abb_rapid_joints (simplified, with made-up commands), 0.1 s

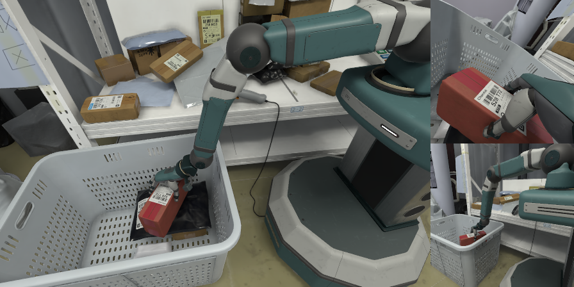R joints 15 88 76 -32 17, 672 -133 304, 24 12 -96, 87 -47 16, 80, tips 15 -1 125, 21 99 126, 4 89 126. Torso joints 358. Camera 544 369 981, -11 -73 -67, -98 19 -5
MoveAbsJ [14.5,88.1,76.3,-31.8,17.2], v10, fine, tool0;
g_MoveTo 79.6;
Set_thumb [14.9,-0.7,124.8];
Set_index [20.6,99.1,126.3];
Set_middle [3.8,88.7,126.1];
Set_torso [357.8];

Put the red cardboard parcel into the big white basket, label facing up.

MoveAbsJ [14.5,88.9,75.3,-31.7,17.2], v40, fine, tool0;
g_MoveTo 64.6;
Set_thumb [15.7,21.2,125.5];
Set_index [20.4,94.5,127.4];
Set_middle [4.9,79.6,125.2];
